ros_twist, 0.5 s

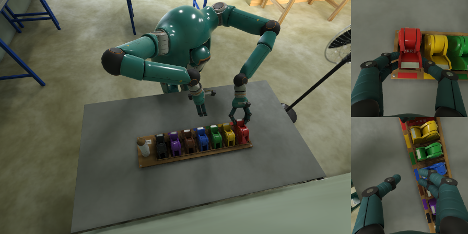R 404 -228 170, 29 24 -93, 73 -68 5, 36, tips 0 -27 146, 12 27 147, -12 26 146. L 567 -72 78, 59 -34 -73, -51 -86 0, 38, tips 0 29 145, 12 -27 146, -12 -26 146. Base. Camera 645 -653 879, -37 34 -87, 65 76 3

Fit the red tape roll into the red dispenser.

right_twist: {linear: {x: 0.000, y: 0.000, z: 0.000}, angular: {x: 0.00, y: 0.00, z: 0.00}}
right_gripper: {position: 0.036}
right_thumb: {thumb_x: 0.000, thumb_y: 0.000, thumb_z: 0.000}
right_index: {index_x: 0.000, index_y: 0.000, index_z: 0.000}
right_middle: {middle_x: 0.000, middle_y: 0.000, middle_z: 0.000}
left_twist: {linear: {x: 0.008, y: 0.007, z: -0.024}, angular: {x: -0.03, y: 0.00, z: -0.03}}
left_gripper: {position: 0.024}
left_thumb: {thumb_x: 0.000, thumb_y: 0.000, thumb_z: 0.000}
left_index: {index_x: 0.000, index_y: 0.000, index_z: 0.000}
left_middle: {middle_x: 0.000, middle_y: 0.000, middle_z: 0.000}
cmd_vel: {linear: {x: 0.000, y: 0.000}, angular: {z: 0.000}}
